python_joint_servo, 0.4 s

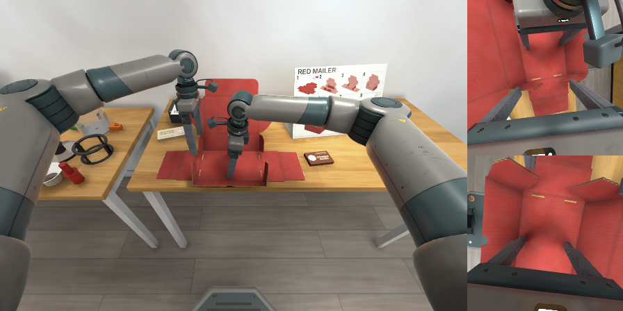R joints 85 18 -92 94 86 -79 -13, 597 14 16, 0 14 -99, 100 -1 0, 106. L joints 91 28 -88 84 100 -96 -33, 632 137 105, -18 -4 -98, -98 1 18, 128. Torso joints 620. Base. Head 0 46. Camera 132 0 546, 69 0 -72, 0 -100 0
right.servo_j([1.476, 0.316, -1.603, 1.649, 1.506, -1.379, -0.228])
right.gripper.move(0.106)
left.servo_j([1.590, 0.485, -1.532, 1.474, 1.752, -1.683, -0.571])
left.gripper.move(0.128)
torso.move(0.620)
base.move(0.000, 0.000, 0.000)
head.move(0.000, 0.805)

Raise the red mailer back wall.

right.servo_j([1.449, 0.318, -1.620, 1.650, 1.474, -1.350, -0.227])
left.servo_j([1.586, 0.518, -1.524, 1.571, 1.770, -1.685, -0.504])
torso.move(0.618)
head.move(-0.001, 0.804)
